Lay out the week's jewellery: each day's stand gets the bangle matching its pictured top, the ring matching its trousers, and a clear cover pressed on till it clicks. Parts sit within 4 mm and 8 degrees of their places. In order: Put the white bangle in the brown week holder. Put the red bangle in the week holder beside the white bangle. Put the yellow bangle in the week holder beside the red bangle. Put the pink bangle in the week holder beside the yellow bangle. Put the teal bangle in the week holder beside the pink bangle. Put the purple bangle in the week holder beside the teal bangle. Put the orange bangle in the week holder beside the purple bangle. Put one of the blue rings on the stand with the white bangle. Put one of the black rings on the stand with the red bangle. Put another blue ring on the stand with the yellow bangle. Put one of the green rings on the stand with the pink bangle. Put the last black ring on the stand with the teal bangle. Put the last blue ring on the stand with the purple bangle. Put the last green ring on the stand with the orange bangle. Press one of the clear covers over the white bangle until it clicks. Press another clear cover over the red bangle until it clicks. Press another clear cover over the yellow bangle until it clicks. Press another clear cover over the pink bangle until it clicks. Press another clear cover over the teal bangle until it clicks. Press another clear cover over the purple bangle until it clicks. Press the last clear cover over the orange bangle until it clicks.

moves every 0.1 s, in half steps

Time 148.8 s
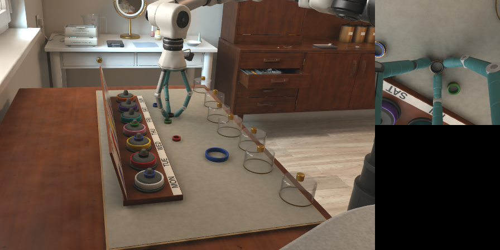C524 R497605514500600500533500406025t500480699i516509698m484509698e552509580

Rt500502501i498499501m501499501
Rt500504501i497498501m503498501
Rt500505500i496498500m503498500
Rt500503499i497498499m503498499
Rt500508497i491495496m509495496
Rt500513495i484491493m516491493
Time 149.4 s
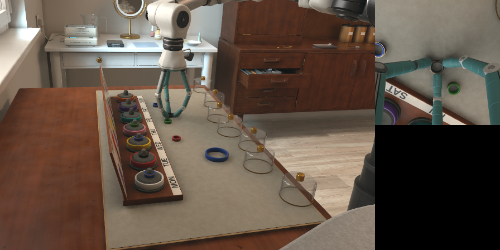C524 R497605514500600500533500406020t500483700i514508699m486508699e552509580

Rt500513495i484490493m516491493
R503494500
R501482499m515490494
R497464494
R479446481501488501500i484491494
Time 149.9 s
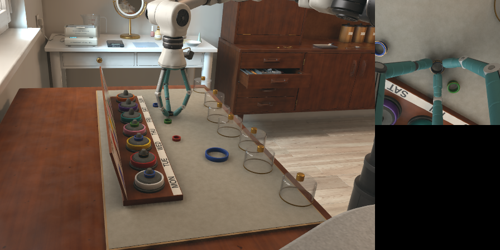C524 R497603514500600500533500406018t500484698i513508699m487508699e553508580

R458432466501476501500
R439430451501464501500e454468444
R424432441500458500500e448466430
R418438435500456500500e445468419
R416444435500458500500e446474411
